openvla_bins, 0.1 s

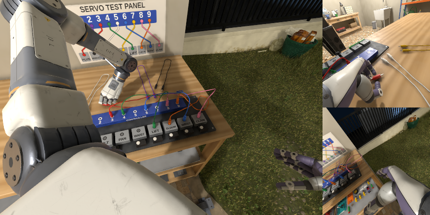R 351 177 398, -76 6 64, 51 -55 66, 96, tips 15 -12 123, 21 106 124, 4 106 125, -13 107 122, -28 104 102. L -281 -40 685, -44 47 76, 28 -74 61, 10, tips 18 -29 107, 18 -65 108, 6 -44 74, -10 -40 66, -22 -39 59. Base. Head 40 50. Camera 525, 0 -64 -77

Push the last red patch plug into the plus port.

128 128 128 128 128 128 255 128 128 128 128 128 128 128 128 128 128 128 128 128 128 128 127 134 131 128 128 129 28 128 128 128 128 128 128 128 128 128 128 128 128 128 128 128 128 128 128 128 128
